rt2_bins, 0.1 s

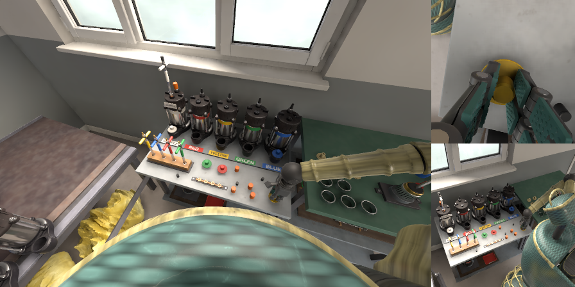R 442 -298 39, 0 0 -100, 96 -26 0, 20. Base. Camera 127 2 823, 64 2 -77, 3 -100 0

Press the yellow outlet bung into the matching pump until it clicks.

0 128 128 128 128 128 128 228 128 128 128
